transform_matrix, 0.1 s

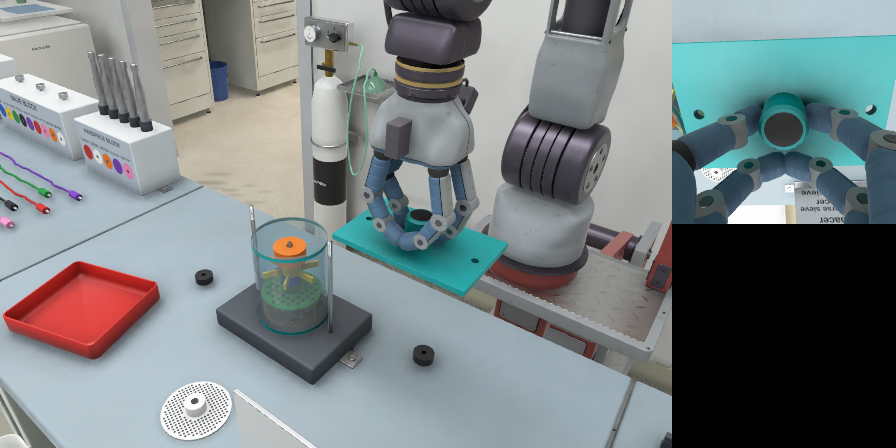R 682 -21 218, 0 -1 -100, -2 100 -1, 25, tips 18 -20 146, 18 21 146, -18 5 141, -18 -5 141. Base. Camera 1080 207 511, -65 -54 -53, -64 77 0
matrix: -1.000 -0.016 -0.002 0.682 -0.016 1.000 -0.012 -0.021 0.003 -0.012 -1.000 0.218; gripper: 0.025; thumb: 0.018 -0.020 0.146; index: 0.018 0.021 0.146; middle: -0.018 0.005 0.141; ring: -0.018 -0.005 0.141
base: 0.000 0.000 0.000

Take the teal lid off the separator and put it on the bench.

matrix: -1.000 -0.017 -0.004 0.669 -0.017 1.000 -0.006 0.028 0.004 -0.006 -1.000 0.198; gripper: 0.010; thumb: 0.018 0.008 0.133; index: 0.018 -0.018 0.125; middle: -0.018 -0.016 0.128; ring: -0.018 0.016 0.128
